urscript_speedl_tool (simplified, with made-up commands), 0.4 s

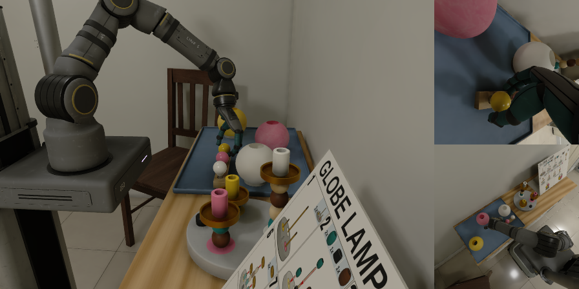R 15 352 846, -35 94 3, 59 24 -77, 48, tips 13 9 105, 17 70 105, 3 70 105. Base. Camera 410, -1 38 93, 100 3 0

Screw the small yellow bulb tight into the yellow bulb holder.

speedl(in_tool([0.000, 0.000, 0.000, 0.00, 0.00, 0.00]), a=5)
rq_move(131)
set_thumb([-0.001, 0.009, 0.000])
set_index([0.000, -0.012, 0.000])
set_middle([0.000, -0.013, 0.000])
set_base([0.000, 0.000, 0.000])
